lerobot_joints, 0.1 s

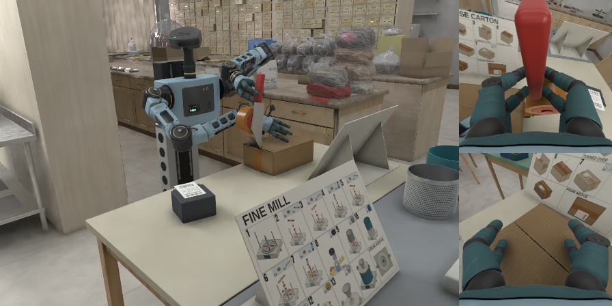R joints 58 9 -67 96 -158 54 -51, 552 158 934, 66 61 -45, 68 -73 0, 100, tips 19 -58 131, 19 58 131, -19 59 131, -19 -57 131. L joints 132 18 -106 109 -120 70 18, 543 -28 1126, 90 -12 -41, -4 -98 21, 15, tips 19 15 130, 19 -16 130, -19 -15 130, -19 16 131. Torso joints 601. Base. Camera 1567 -1101 1396, -71 63 -33, 67 74 -3
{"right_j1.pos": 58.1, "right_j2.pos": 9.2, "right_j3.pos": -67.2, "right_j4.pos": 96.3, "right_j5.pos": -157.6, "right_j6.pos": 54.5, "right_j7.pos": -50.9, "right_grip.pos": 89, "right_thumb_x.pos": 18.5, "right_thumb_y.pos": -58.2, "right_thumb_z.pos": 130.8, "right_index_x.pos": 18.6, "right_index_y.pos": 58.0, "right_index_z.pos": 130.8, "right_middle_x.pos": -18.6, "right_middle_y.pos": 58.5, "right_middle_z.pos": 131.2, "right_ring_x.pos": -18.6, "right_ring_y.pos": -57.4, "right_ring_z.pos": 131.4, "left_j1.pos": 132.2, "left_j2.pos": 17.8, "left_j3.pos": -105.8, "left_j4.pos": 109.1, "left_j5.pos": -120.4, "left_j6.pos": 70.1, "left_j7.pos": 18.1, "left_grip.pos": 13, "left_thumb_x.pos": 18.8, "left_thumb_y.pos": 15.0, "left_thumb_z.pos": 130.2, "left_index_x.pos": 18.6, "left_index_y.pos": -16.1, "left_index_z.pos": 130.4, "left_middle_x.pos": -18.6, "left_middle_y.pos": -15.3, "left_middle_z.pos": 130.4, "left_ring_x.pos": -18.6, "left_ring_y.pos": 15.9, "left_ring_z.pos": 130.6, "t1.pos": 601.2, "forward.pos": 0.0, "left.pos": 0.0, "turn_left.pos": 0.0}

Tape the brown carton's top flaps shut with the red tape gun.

{"right_j1.pos": 57.8, "right_j2.pos": 9.2, "right_j3.pos": -67.5, "right_j4.pos": 95.6, "right_j5.pos": -157.7, "right_j6.pos": 54.2, "right_j7.pos": -51.0, "right_grip.pos": 90, "right_thumb_x.pos": 18.5, "right_thumb_y.pos": -58.4, "right_thumb_z.pos": 130.7, "right_index_x.pos": 18.6, "right_index_y.pos": 58.6, "right_index_z.pos": 131.3, "right_middle_x.pos": -18.6, "right_middle_y.pos": 62.4, "right_middle_z.pos": 130.2, "right_ring_x.pos": -18.6, "right_ring_y.pos": -59.5, "right_ring_z.pos": 130.5, "left_j1.pos": 131.6, "left_j2.pos": 28.6, "left_j3.pos": -106.5, "left_j4.pos": 116.3, "left_j5.pos": -123.8, "left_j6.pos": 65.8, "left_j7.pos": 23.8, "left_grip.pos": 0, "left_thumb_x.pos": 18.1, "left_thumb_y.pos": -11.7, "left_thumb_z.pos": 115.7, "left_index_x.pos": 18.6, "left_index_y.pos": 25.5, "left_index_z.pos": 100.0, "left_middle_x.pos": -18.6, "left_middle_y.pos": 23.6, "left_middle_z.pos": 102.0, "left_ring_x.pos": -18.6, "left_ring_y.pos": -24.9, "left_ring_z.pos": 103.5, "t1.pos": 601.2, "forward.pos": 0.2, "left.pos": 0.1, "turn_left.pos": 0.0}
